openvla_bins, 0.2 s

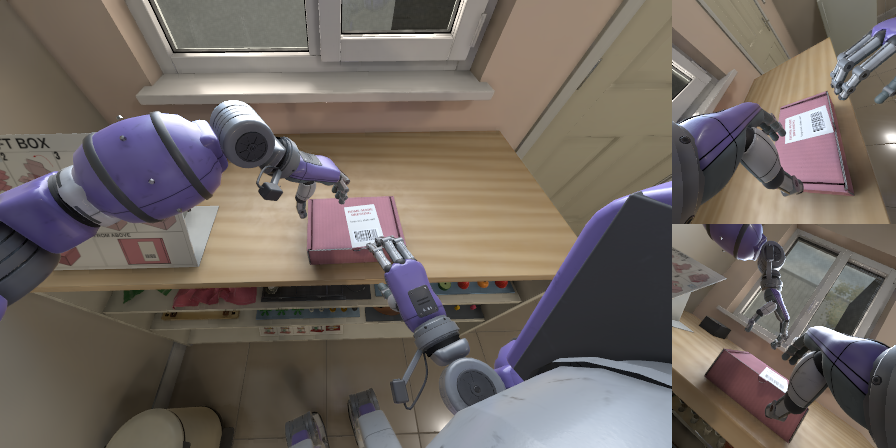R 82 84 463, -26 -17 95, -23 -95 -23, 73, tips 15 3 124, 21 91 126, 4 91 125, -12 92 121. L -28 -40 505, -1 56 83, -88 39 -28, 73, tips 15 -3 125, 21 -90 125, 4 -91 125, -12 -91 122. Base. Head -18 54. Camera 1389, 0 -59 -81

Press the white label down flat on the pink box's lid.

137 124 122 128 131 133 194 128 128 128 128 128 128 128 128 128 128 128 128 94 134 115 126 126 120 194 128 128 128 128 128 128 128 128 128 128 128 128 128 128 128 128 128
